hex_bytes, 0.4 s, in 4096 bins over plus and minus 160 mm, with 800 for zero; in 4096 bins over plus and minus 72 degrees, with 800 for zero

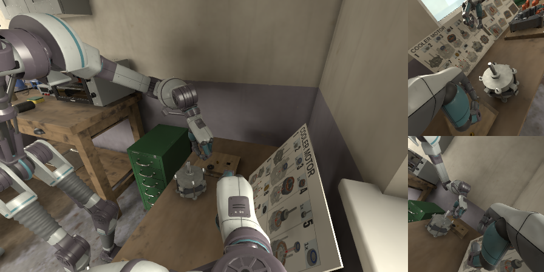R 46 366 295, 7 82 56, 10 -57 82, 19, tips 24 31 133, 25 86 135, 8 54 93. L -31 458 612, -2 100 2, -65 -3 76, 0, tips 24 -45 133, 27 -69 135, 9 -56 78. Base. Camera 535, -2 51 86, 100 4 0

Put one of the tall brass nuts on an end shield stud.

800800800800800800D6E80080080080080080080080080093062E6DD7FD808672FEC800800800800800800800800800800800800
